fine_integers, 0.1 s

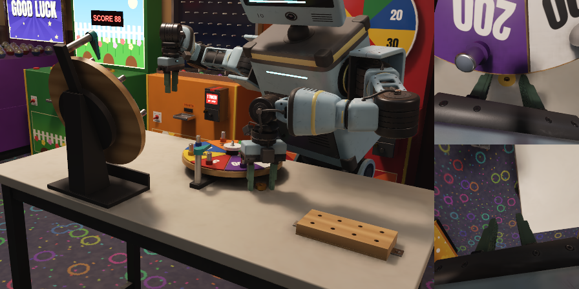R 302 -445 1005, 0 0 -100, 94 33 0, 34. L 464 187 854, 1 0 -100, -87 49 -1, 48. Base. Camera 1312 956 1304, -64 -71 -29, -75 66 3
30182,-44464,100541,18177,25611,27,3385,46374,18719,85366,-15848,27016,-33,4795,0,0,0

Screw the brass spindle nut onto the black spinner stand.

30167,-44469,100509,18184,25609,29,3385,46362,18723,85370,-15849,27016,-46,795,6,-19,2
